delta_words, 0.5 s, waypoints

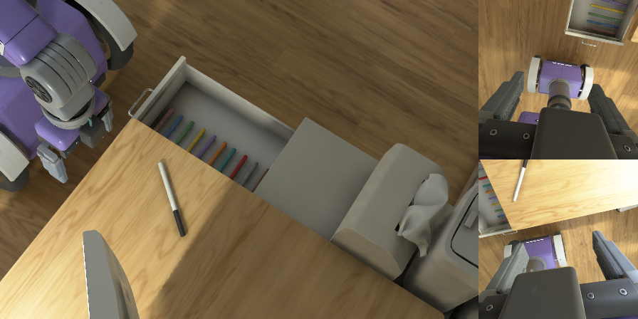R -148 1043 457, 1 100 -1, -57 -1 -82, 94. L -19 1030 847, 0 100 0, -54 0 -84, 94. Camera 1446, 8 92 39, 100 -8 0

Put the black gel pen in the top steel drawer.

R right 57 down 76 away 30 tipnear 7 cw 17 tipright 5 close 39 L right 19 away 29
